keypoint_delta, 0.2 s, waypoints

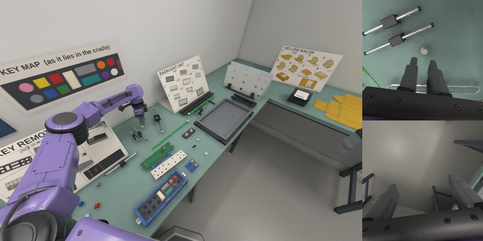R 537 348 207, 0 100 0, -97 0 24, 94. L -240 595 578, 0 100 0, -23 0 97, 22. Base. Head 14 46. Camera 1512, 0 72 70, 100 0 0

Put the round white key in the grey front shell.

R500500500 L495518501500500500500500500 B500500500
